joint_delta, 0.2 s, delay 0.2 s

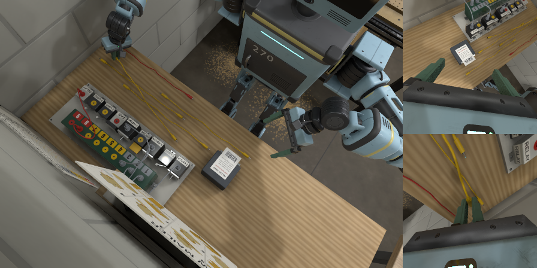R joints 95 89 -99 101 -107 68 -52, 389 -587 95, 18 -18 -97, 91 -33 23, 11. L joints 111 60 -75 135 -90 72 -147, 384 153 331, 42 -42 -81, -72 -70 -1, 110. Torso joints 501. Base. Camera 775 92 1140, -30 -14 -94, -60 79 7

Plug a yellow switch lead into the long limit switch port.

R525569542459675426493489 L499499499498500500499500 B500500500
